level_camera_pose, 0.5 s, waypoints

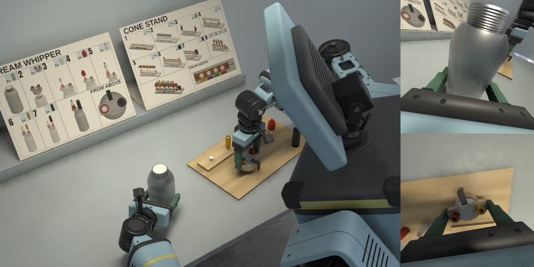R 128 1171 1295, -1 100 0, -63 -1 -77, 86. L -130 1160 1127, 31 23 92, 95 0 -32, 77. Base. Camera 1227, -1 64 77, 100 2 0
R532793574499600500437499423086 L468790532531523592595500468077 B500500500

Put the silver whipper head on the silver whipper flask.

R498762551499600500478500403076 L468790532531523592595500468067
